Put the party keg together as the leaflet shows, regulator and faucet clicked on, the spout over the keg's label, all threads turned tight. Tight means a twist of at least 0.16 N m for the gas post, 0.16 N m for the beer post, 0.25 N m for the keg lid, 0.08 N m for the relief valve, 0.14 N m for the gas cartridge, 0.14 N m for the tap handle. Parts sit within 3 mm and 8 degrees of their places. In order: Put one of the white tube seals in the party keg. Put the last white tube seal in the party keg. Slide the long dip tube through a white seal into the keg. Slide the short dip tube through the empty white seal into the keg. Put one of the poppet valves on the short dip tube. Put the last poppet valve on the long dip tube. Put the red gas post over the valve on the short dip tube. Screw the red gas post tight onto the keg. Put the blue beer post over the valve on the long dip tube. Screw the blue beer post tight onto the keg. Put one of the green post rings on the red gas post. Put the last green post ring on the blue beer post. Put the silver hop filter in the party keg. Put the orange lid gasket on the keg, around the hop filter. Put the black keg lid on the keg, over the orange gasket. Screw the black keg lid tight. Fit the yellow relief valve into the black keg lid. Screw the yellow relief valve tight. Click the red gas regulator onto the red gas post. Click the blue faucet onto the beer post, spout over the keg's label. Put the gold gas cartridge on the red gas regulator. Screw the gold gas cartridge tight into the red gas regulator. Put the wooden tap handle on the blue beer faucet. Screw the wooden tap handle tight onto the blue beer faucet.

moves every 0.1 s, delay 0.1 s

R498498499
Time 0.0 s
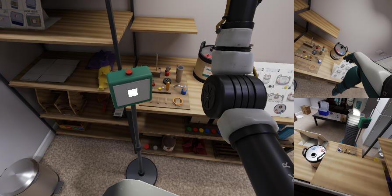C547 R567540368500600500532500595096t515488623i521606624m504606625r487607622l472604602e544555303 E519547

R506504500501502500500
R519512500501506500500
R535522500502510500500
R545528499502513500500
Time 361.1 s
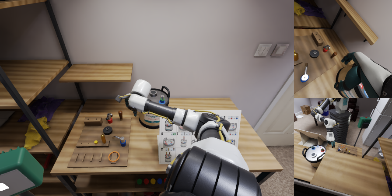C538 R477638398501600500449500586071t515503625i524590625m507590625r490540566l479539560e556596331 E444538

R476526462500478501500
R477527462499478500500
R477527462500478500500
R478528463500479500500
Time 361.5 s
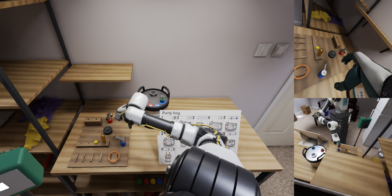C538 R469649383500600500426500567071t515503625i524590625m507590625r490540566l479539560e554606324 E444538

R480529464500479500500
R481529466500479500500
R482530467500478500500
R484531469500478501500
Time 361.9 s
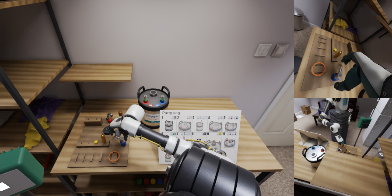C538 R461660370500600500410500544071t515503625i524590625m507590625r490540566l479539560e548617315 E444538

R486531471499478500500
R488529474500478500500
R490527479500479500500
R493524485500482500500
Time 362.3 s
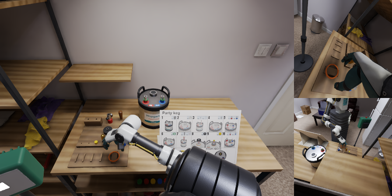C538 R456672360500600500401500516071t515503625i524590625m507590625r490540566l479539560e542624307 E444538

R496521492500489500500
R499518496500494500500
R500511499
hold
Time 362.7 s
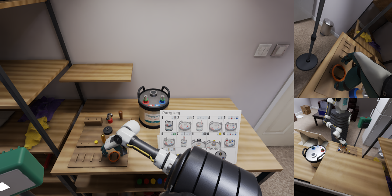C538 R455681357500600500400500502071t515503625i524590625m507590625r490540566l479539560e538627305 E444538

hold
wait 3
R499499501
hold
hold
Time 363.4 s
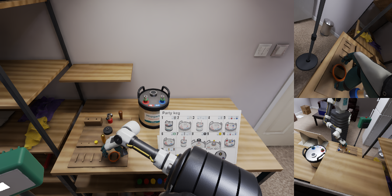C538 R455681357500600500400500502071t515503625i524590625m507590625r490540566l479539560e537627305 E444538

R499499499
hold
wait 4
R500505499
R500510499t500505500i500493500m500494500
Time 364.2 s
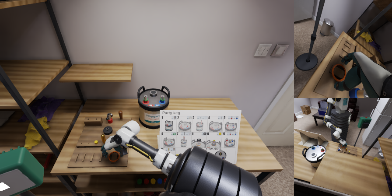C538 R455682357500600500400500502071t515503625i524590625m507590625r490540566l479539560e537627305 E444538

R500509498t500512500i500487500m500488500
Rm500488500
Rt500509500i500495500m500495500
Rt500501500i499500500m499500500
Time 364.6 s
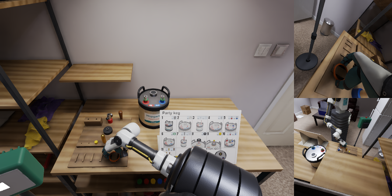C538 R455685357500600500400500502056t515510625i524580625m507581625r490540566l479539560e536628304 E444538

Rt501503500i499499500r500500498l500500498
Rm500499500r500500497l500500497
Rt501504500m500498500
Rt500504500i500497500r500500497l500500498
